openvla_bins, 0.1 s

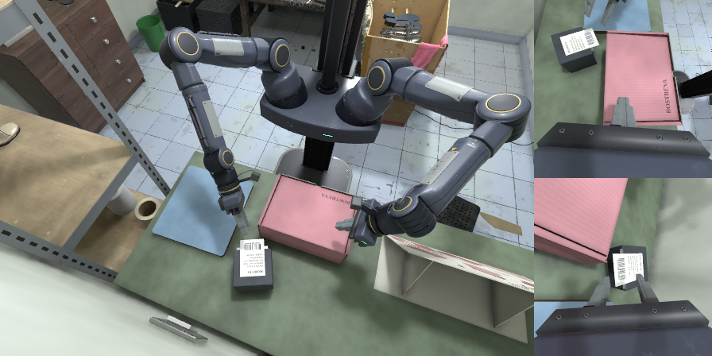R -68 153 856, 32 92 23, 0 24 -97, 46. L 208 135 777, -45 24 86, 43 -78 45, 0. Base. Camera 933, -5 -52 -85

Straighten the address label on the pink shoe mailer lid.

130 135 131 128 128 129 108 128 128 128 128 128 128 0 128 128 128
